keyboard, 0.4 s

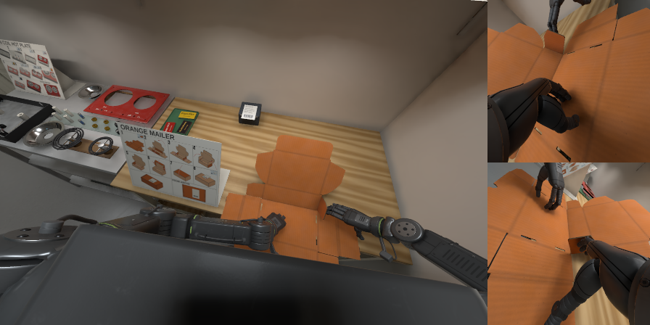R 378 662 128, -1 100 2, -75 -2 66, 81, tips 13 -31 89, 17 112 85, 4 111 91, -11 111 88, -26 105 70. L 121 690 117, -4 100 -3, -79 -5 -61, 37, tips 14 -25 103, 17 -72 105, 3 -78 104, -10 -72 102, -23 -74 92. Base. Head 8 58. Camera 1567, 0 85 53, 100 0 0

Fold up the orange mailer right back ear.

R> a40 f17 w25 e5 index 1 -1 3 L> z14 thumb -3 36 10 index 0 -19 3 middle 0 -2 1
